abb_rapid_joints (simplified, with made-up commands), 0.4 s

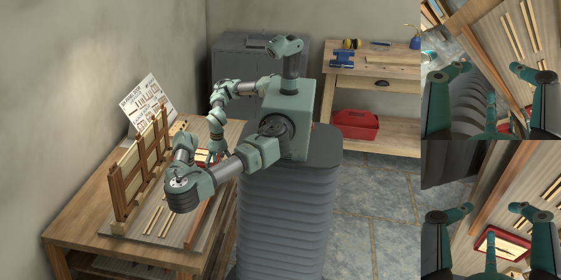R joints 69 30 -95 131 102 -111 139, 325 -94 923, 0 0 -100, 100 -2 0, 72, tips 0 -44 147, 38 22 146, -38 22 147. L joints 80 56 -87 136 -133 110 43, 352 237 1011, 0 0 -100, 100 -2 0, 76, tips 0 46 147, 40 -23 147, -39 -23 147. Torso joints 464. Base. Camera -71 1362 2012, 24 -81 -53, -96 -27 -3
T_ROB_R: MoveAbsJ [69.4,29.9,-94.6,131.0,102.4,-110.7,138.8], v10, fine, tool0;
T_ROB_R: g_MoveTo 71.6;
T_ROB_R: Set_thumb [0.0,-43.7,146.5];
T_ROB_R: Set_index [37.9,21.8,146.1];
T_ROB_R: Set_middle [-38.1,22.1,146.8];
T_ROB_L: MoveAbsJ [80.4,56.1,-87.1,135.8,-133.3,109.7,43.1], v10, fine, tool0;
T_ROB_L: g_MoveTo 75.8;
T_ROB_L: Set_thumb [0.0,45.6,146.5];
T_ROB_L: Set_index [40.0,-23.3,146.5];
T_ROB_L: Set_middle [-39.5,-23.1,146.5];
Set_torso [463.5];
Set_base [0.0,0.0,0.0];

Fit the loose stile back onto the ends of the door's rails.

T_ROB_R: MoveAbsJ [67.7,30.0,-94.7,130.1,100.3,-110.2,137.7], v30, fine, tool0;
T_ROB_R: g_MoveTo 71.3;
T_ROB_R: Set_thumb [0.0,-43.7,147.1];
T_ROB_R: Set_index [38.0,21.8,146.0];
T_ROB_R: Set_middle [-38.1,21.5,146.5];
T_ROB_L: MoveAbsJ [67.9,58.2,-92.4,136.9,-145.2,101.3,47.5], v300, fine, tool0;
T_ROB_L: Set_thumb [0.0,45.8,146.5];
T_ROB_L: Set_index [40.3,-22.9,146.5];
T_ROB_L: Set_middle [-39.7,-23.3,146.5];
